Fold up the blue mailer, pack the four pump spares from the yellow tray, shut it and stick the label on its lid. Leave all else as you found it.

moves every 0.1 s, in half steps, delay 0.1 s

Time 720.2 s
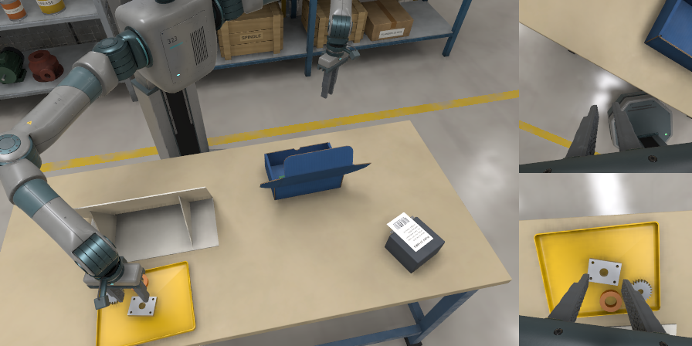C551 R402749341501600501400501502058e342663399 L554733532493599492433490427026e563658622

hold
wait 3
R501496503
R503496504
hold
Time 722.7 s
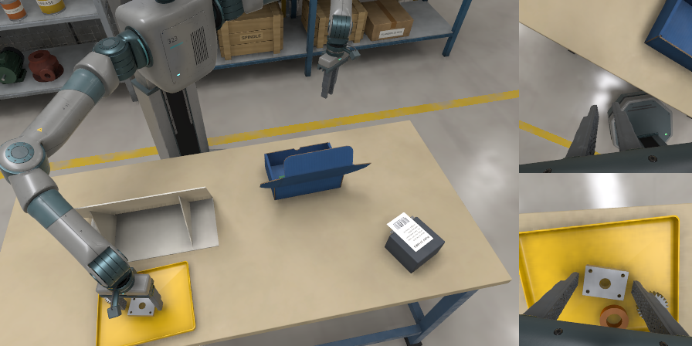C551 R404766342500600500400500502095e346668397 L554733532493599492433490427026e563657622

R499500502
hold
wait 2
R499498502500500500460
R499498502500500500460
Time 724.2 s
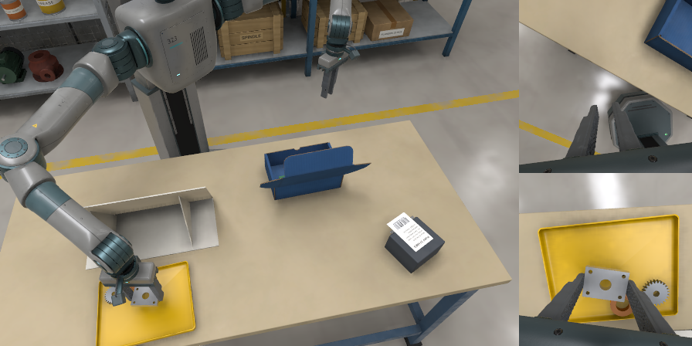C551 R411754346501600499400501501074e345665398 L554733532493599492433490427026e563657622

R620426577502494501500e566468483
R619424579e572466484
R618422580500494500500e577462486
R616424579
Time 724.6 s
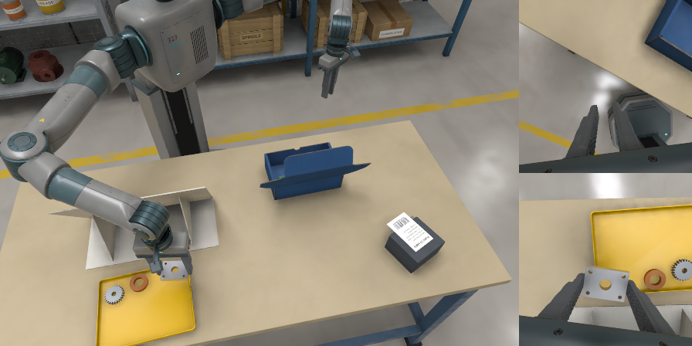C551 R435740361500600500400500498074e358657394 L554734532493599492433490427026e563657622

R618422576501494498500
R618422576
R615426579501496498500
R608432582500496500500e596460503
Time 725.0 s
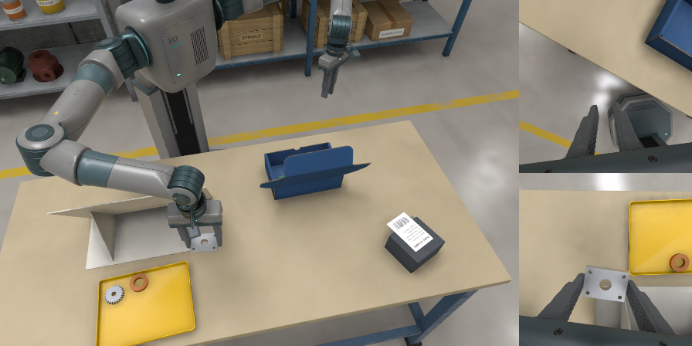C551 R454728373500600500400500495074e369652393 L554733532493599492433490427026e563657622

R597438587500494500500e594460507
R589442592500494500500e587462510
R582450606e579468512
R575454619501496498500e580470515
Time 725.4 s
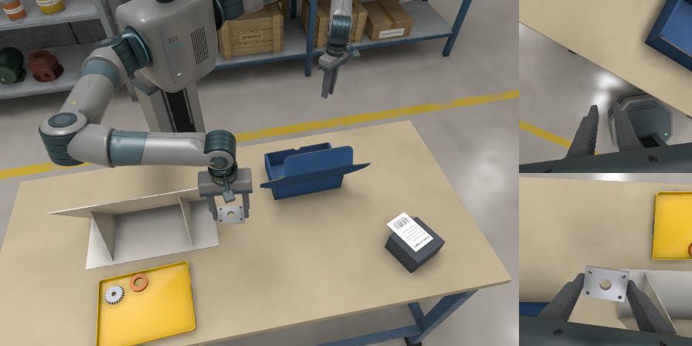C551 R472717389500600499400500492074e385645394 L554733532493599492433490427026e563657622

R561464634501494498500e570472517
R545472646e569474518
R533484651502496501500e567478519
R530496649502496501500e572482522
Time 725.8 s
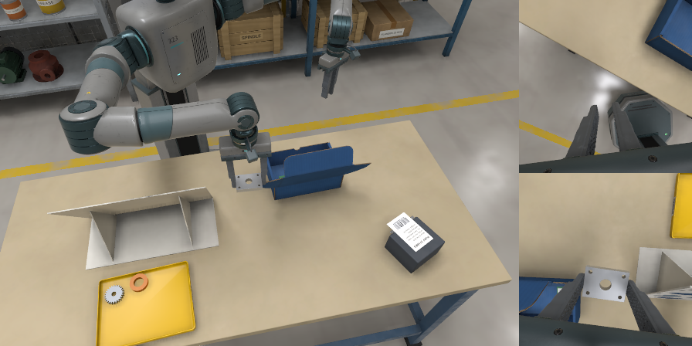C551 R483711413500600499401500489074e398639397 L555734532493599492433490427026e563657622

R542510635502494501500e582490525
R558522621503494499500e597502531
R577534599e607514536
R589544581501496498500
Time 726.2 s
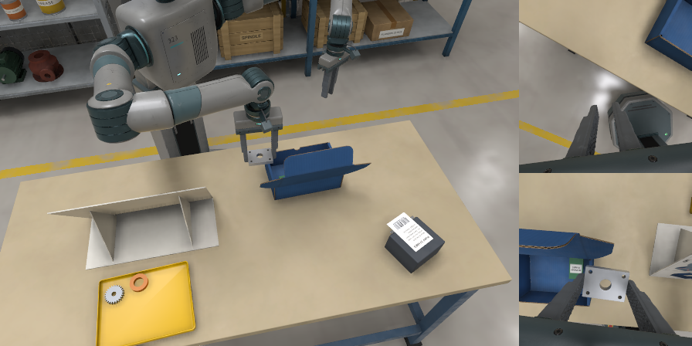C551 R494714439499600500401499486074e418637404 L555733532493599492433490427026e563657622

R603552559501496498500
R613560544501494498500
R625566530
R631572522499496497500
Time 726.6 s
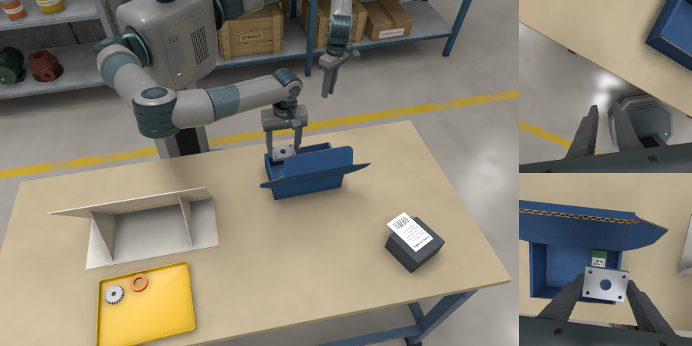C551 R511723448499600501401499483074e433642410 L555734532493599492433490427026e563657622

R636574517499496497500
R633576518497494496500
R599586514
R557600507e553570550
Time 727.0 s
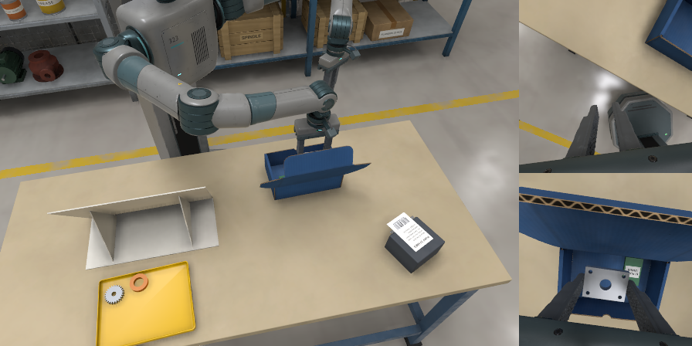C551 R538739452498600501402499480074e458657428 L555734532493599492433490427026e563657622

R519610499e524572524
R500612496e512568515
R494600494 Le501502498
R495576497
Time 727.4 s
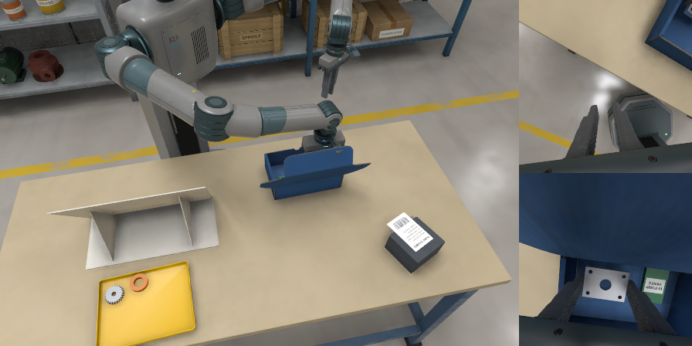C551 R540757452500600500402500480074e461666431 L554733532493599492433490427026e563657622

R496552500
R496528498
R496512500
R496504500
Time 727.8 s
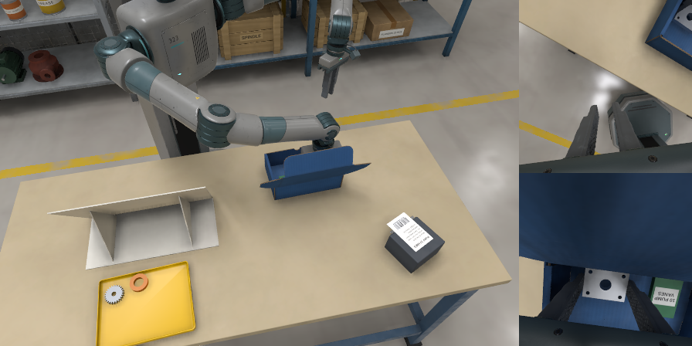C551 R540766452500600500402500480074e461674432 L555734532493599492433489427026e563657622

hold
hold
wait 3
R495498497
hold
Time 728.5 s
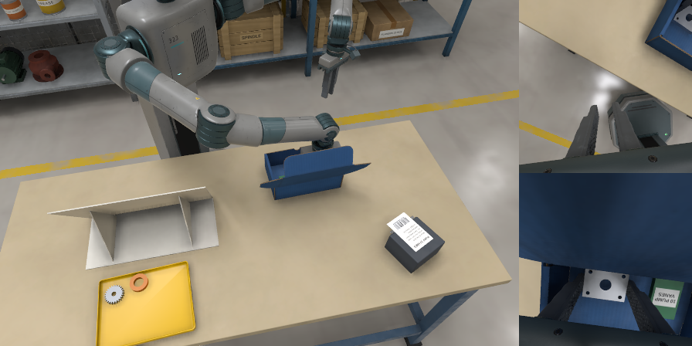C551 R540767452500600500402500480074e461674431 L555734532493599492433490427026e563657622

hold
hold
R497500501500500500510
R497500501500500500509
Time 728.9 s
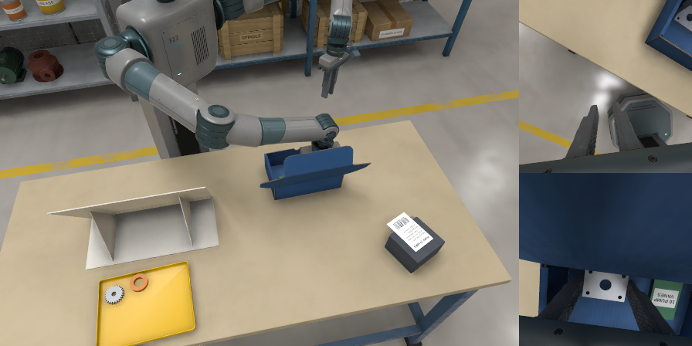C551 R540767452500600500402500480078e461674431 L555734532493599492433490427026e563657622

hold
hold
R497492501
R497466501
R497434501
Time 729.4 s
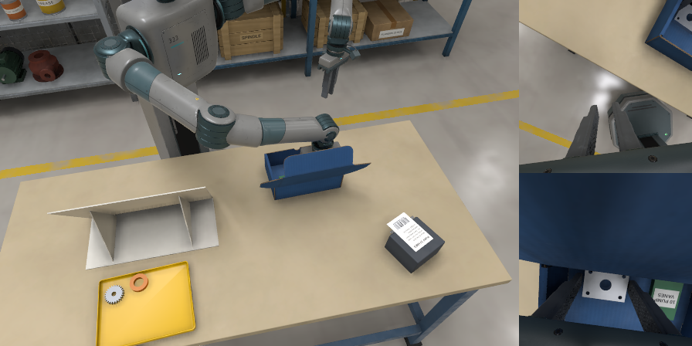C551 R540767452500600500402500480083e461673431 L555734532493599492433490427026e563657622

R500402500
R500382500e501428498 Le501500498
R480380499500506500500
R448388495500514500500
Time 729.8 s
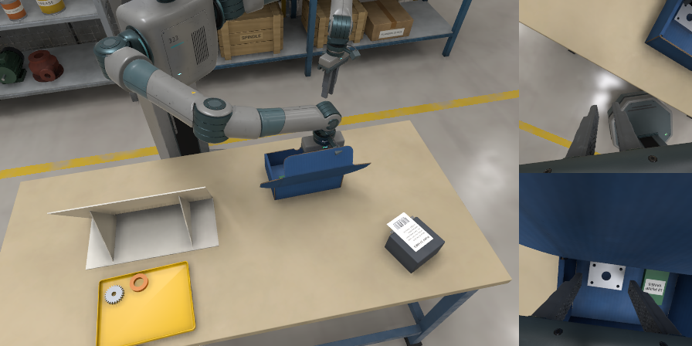C551 R540752452500600500402500480083e460665430 L555734532493599492433489427026e563657622

R405410491502524501500
R370428486502532501500
R352440485502538501500
R347442485502540501500
